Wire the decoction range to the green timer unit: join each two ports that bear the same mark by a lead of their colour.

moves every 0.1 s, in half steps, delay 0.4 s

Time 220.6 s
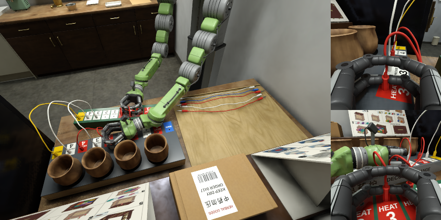C548 R448647378485500401401498515000t518496628i518504629m482511627r482490627e484637510 L427647338410506457457502590000t518505629i518495630m482489628r482510628e526625425

hold
hold
R500514500 L498516499
R500500500 L498500499
R500496500 L498496499
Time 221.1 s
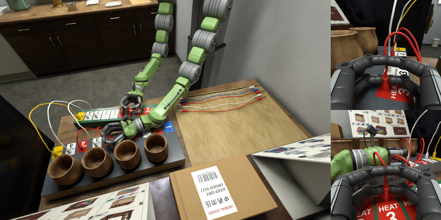C548 R448647378484499401401498516000t518496628i518504629m482511627r482490627e484637510 L427647339410504457457502590000t518505629i518495630m482489628r482510628e526625425

R500494500 L499494502
R502494501r500532475
L499494502
R502494501
hold
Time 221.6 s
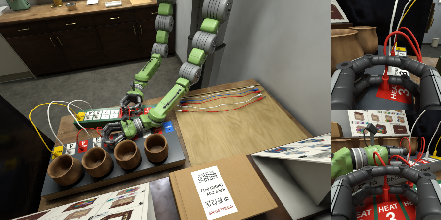C548 R448646378485501401401499515000t518496628i518504629m482511627r482489627e485638511 L427647338410506457457501590000t518505629i518495630m482489628r482510628e527627427

Li500533467m500532473r500468474
R502496501 Lt501487494i500524485m500524489r500477490
R502498501 Lt500514513i500492510m500495512r500506512
R502500501 L499496502t500535516i500462516m500473516r500528516
R502504501m500467473 L498498501t500542513i500455513m500463515r500537515
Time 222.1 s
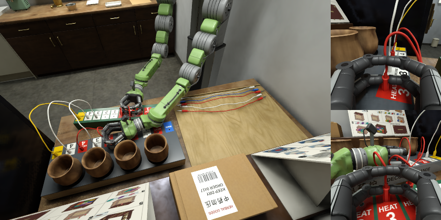C548 R448646378485501401401499515000t518496628i518504629m482511627r482489627e485638512 L427646338410506457457501590000t518505629i518495630m482489628r482510628e528627427

R502506501 L510504507t500529505i500465506m500469507r500531507
R502508501 L529500516t500510501i500487500m500486502r500514502
L549498524t500510500m500497500r500503500
L566498531501500498500t500510500
L581500535503500497500t500503500r500499500
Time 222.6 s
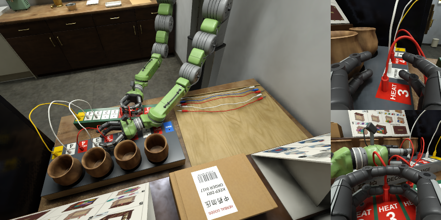C548 R448646378485500401401499515000t518496628i518504629m482511628r482489627e485638511 L427646339410505457457500590073t518545647i518456647m482457647r482544647e528628428

L589498538503500497500t500492500
L594494537504502495500t500478499i500524498m500523498r500477498
L594488535504502493500t500467494i500544489m500544489r500457489
L593478530505500491500t500469493i500542484m500543485r500458485
L589472525505500491500t500514501i500479502m500480502r500520502
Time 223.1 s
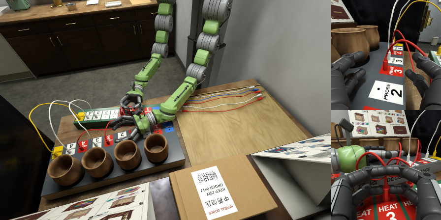C548 R448646378485500401401499515000t518496628i518504629m482511628r482489627e485638511 L445646347410508456456500590081t518551647i518454646m482453647r482546647e541637440

L572474518505502491500i500463509
L553482513504502493500
L527490506m500486501r500514501
L510496501
hold
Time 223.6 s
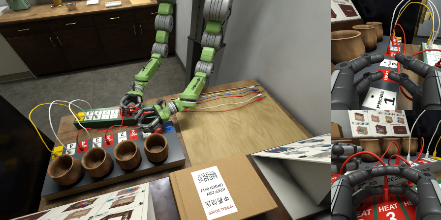C548 R448646378485500401401499515000t518496628i518504629m482511628r482490627e485638511 L468640355411517457457500590054t518538646i518468645m482468646r482532646e552639452

hold
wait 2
L499502498
L499504496
hold
hold
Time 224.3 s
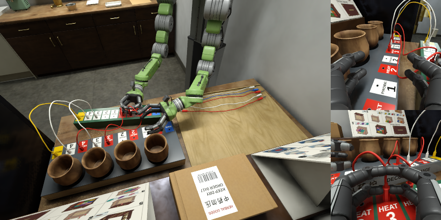C548 R448646378484500401401499516000t518496628i518504629m482511628r482489627e485638511 L472639356411519458457500590075t518546646i518454647m482455647r482545647e553639453

hold
R502506501t501519485i500469472m500469478r500530479 L500490500499502498500
Rt500503504i500487497m500486500r500513501 L500480500497504495500
R502502501t500477516i500521514m500515515r500485516 L498464499496508491500
R501500502t500460516i500541515m500534518r500465519 L498454501495512488500
R504492509t500458510i500545511m500539513r500461513 L498444499496514486500
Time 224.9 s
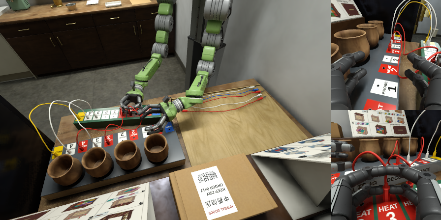C548 R448646378484500401401499516000t518496628i518504629m482511628r482489627e485638511 L472639355411519458457500590075t518546646i518454647m482455647r482545647e553639453

R503488526t500478502i500527504m500537506r500476504 L499440502494514484500
R501478548500498500500t500495500i500512500m500534501r500493500 L497434503493516481500
R503470571504498499500i500506499m500531498 L494428507493518481500
R505460587511500499500i500503500m500526497e511508543 L493422510493518479500e481464441
R513450585515498498500t500501500i500499500m500501499e523506567 L491422516493518479500e488482463
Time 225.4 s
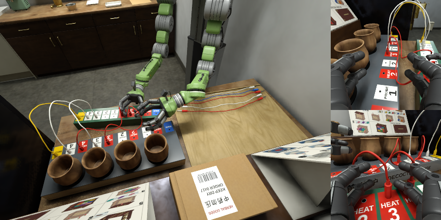C548 R450647379485501401401499515072t519454647i518542647m482530646r482456647e486639514 L472628355410526465466507594075t518546646i518454647m482455647r482546647e551635446

R513434564518496501500i500497500m500488501e512504537 L481428530493518481500e475460456
R512420539524492503500m500485501 L467440545495518482500
R506404514527488506500 L450446561494516484500
R501396502531486509500m500495500 L440450572494514486500
R498392499531486509500 L438452578494514486500
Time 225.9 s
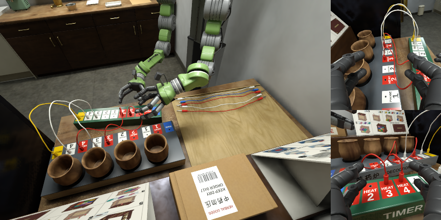C548 R451639397486510402401499514079t519454647i518548647m482559646r482453647e491642530 L469610358411539476482518597075t518546646i518454647m482455647r482546647e546626433

R496394507529486508500 L441454577496514486500
R487408523526486510500 L449460569497512489500
R474422540524488509500 L456466560496510491500
R457442558521490506500 L465474550496508493500
R444454572515492504500 L470480541497506495500
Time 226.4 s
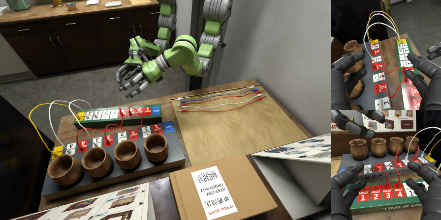C548 R453614399495534406400491502076t519454647i518546646m482547647r482453647e483632516 L456597374415551486499525597075t518546646i518454647m482455647r482546647e536617432

R438462578513492504500 L473484536499504496500
R438464580513492504500 L475484537499504496500
R438464580515492504500 L475482537497506495500
R440464581515494504500 L476482535497506495500
R440464579513494504500 L476484533497504495500
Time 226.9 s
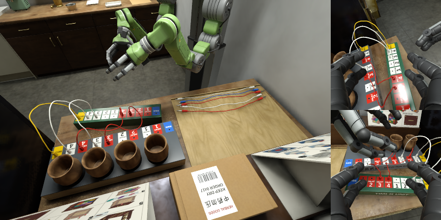C548 R443597413501550413402485491076t519454647i518546646m482546647r482453647e472620512 L446591387418556490507527596075t518546646i518454647m482455647r482546647e529612434

R441466575513494504500 L479484531499504496500
R454472560512494503500 L482486526
R470480541 L488490520499502498500
R486490521504498499500
Re506482510 L501498502
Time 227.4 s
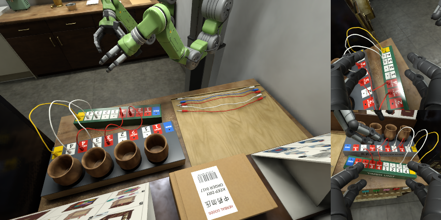C548 R427588433504560420403483483076t519454647i518546646m482546647r482453647e460608517 L439587396420560493512528595075t518546646i518454647m482455647r482546647e524607436

hold
hold
hold
hold
L501498504
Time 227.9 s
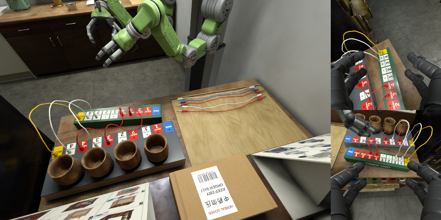C548 R421585440506564423404483479076t519454647i518546646m482546647r482453647e458603519 L436585399421561493514528595075t518546646i518454647m482455647r482546647e522606436

R504500501 L503496505
R504500501
hold
hold
hold
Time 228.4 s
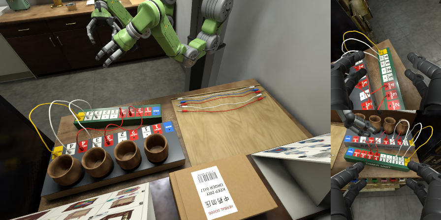C548 R421585440506564423404483479076t519454647i518546646m482546647r482453647e458603519 L436585399421561493514528595075t518546646i518454647m482455647r482546647e522606437

B499500504
B498499516
B496497533
B494496549
B492495561
B491495568
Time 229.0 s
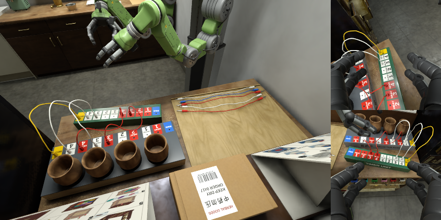C548 R422585438507564423404484478076t519454647i518546646m482546647r482453647e458603517 L438585398422562492513528595075t518546646i518454647m482455647r482546647e524606436

B491494570
B492494566
L499500502 B493495558
B494497545
B496498529
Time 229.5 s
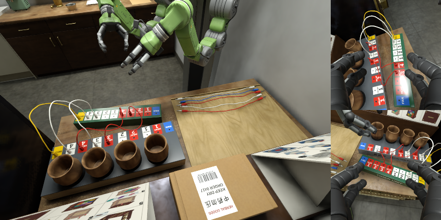C548 R445585418523564427411483457076t519454647i518546646m482546647r482453647e463603503 L470585382425561475492528596075t518546646i518454647m482455647r482546647e544606438

B498499513
B499499512
B497499525
B494499543
B491499557
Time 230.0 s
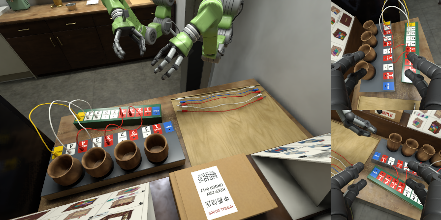C548 R462585408533564431418483445076t519454647i518546647m482546647r482453647e467603495 L491585376429561465478528593075t518546646i518454647m482455647r482546647e557606442

B490498565
B490498569
B490498568
B491498561
B493498549
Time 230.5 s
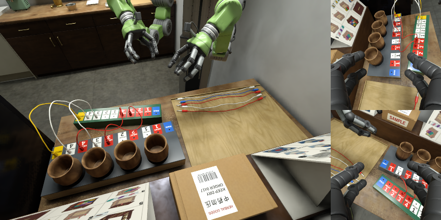C548 R483585399544564437428484433076t519454647i518546646m482546647r482453647e475603486 L517585372436561454464528589075t518546646i518454647m482455647r482546647e572606448

B495499534
B497500517
B498500511
B498501519
B495501537
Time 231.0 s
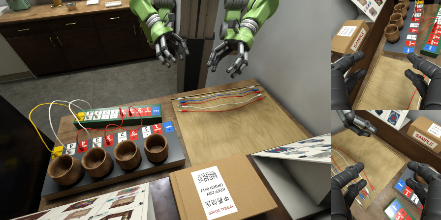C548 R512585394556564447443483420076t519454647i518546646m482546647r482453647e486603476 L551585374446561442447528580075t518546646i518454647m482455647r482546647e589606459

B492501553
B490501564
B490502569
B490502569
B491502564
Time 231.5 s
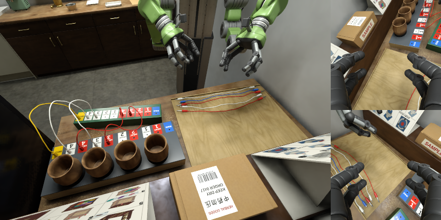C548 R526586392561564453451484414076t519454647i518546646m482546647r482453647e493603473 L567586376453562437439528574075t518546646i518454647m482455647r482546647e597606466

B492501554
B494501540
B497500524
hold
hold
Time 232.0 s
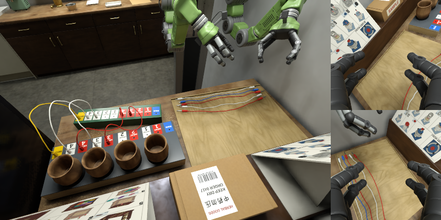C548 R564585397570564468473483405076t519454647i518546646m482546647r482453647e512603466 L607585391468561428423528557075t518546646i518454647m482455647r482546647e614606484

hold
hold
hold
hold
R492512506501498504500 L502512509503502497500
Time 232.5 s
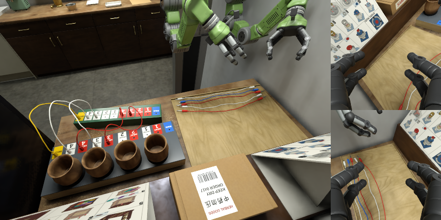C548 R569585398572564471476484404076t519454647i518546647m482546647r482453647e515603466 L612585394472561426421528554075t518546646i518454647m482455647r482546647e616606487

R481530507501496511500 L501530513508506494500
R468554512501494517500 L502552523514512487500
R456570515504492524500 L505570533518516482500
R447582518504490528500 L508584540522520479500
R441586519504488530500 L511588543525520478500
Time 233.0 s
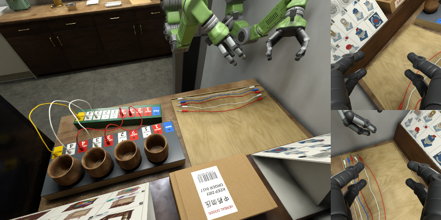C548 R567588399570566473478483404076t519454647i518546646m482546647r482453647e514604467 L613588395472564428422529556075t518546646i518454647m482455647r482546647e616607488

R437588518505488533500 L517586544525520478500
R435584517505488533500 L519584545525522478500
R431582516505490533500 L522582546525522478500
R429580515505490535500 L526580547525520476500
R427576517505488535500 L530576548525520476500
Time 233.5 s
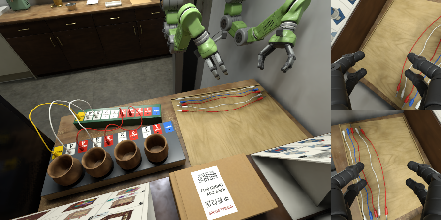C548 R553610403554582481491482402076t519454647i518546646m482546647r482453647e511608473 L615610405474581447439529574075t518546646i518454647m482455647r482546647e615611494

R427572515505488533500 L532572549525522478500
R423568514505490533500 L536568548525522478500
R422564511505490533500 L537566546525520476500
R424560510503488532500 L539558544523518477500
R431552510504490530500 L536552541522518479500
